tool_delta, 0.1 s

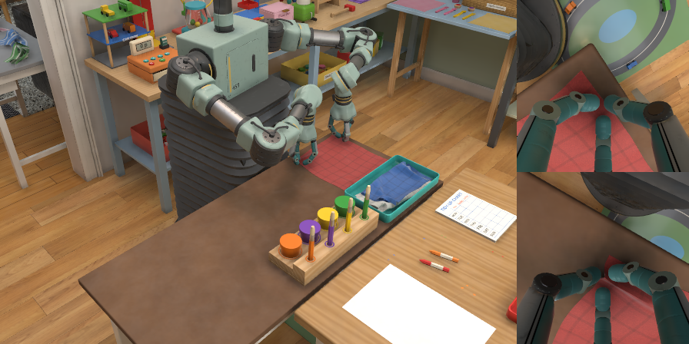R 134 994 1444, -8 99 -7, 74 11 67, 15, tips 0 -11 145, 14 8 145, -17 10 145. L 306 994 1606, 8 99 7, 75 -10 66, 13, tips 0 10 145, 11 -6 144, -18 -10 145. Base. Camera 1009, -1 59 81, 100 1 0

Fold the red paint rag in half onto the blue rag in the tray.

R500502499500500500486t500508495i488493494m509495495 L500498500500500500491t500493496i493505496m508504496 B500500500
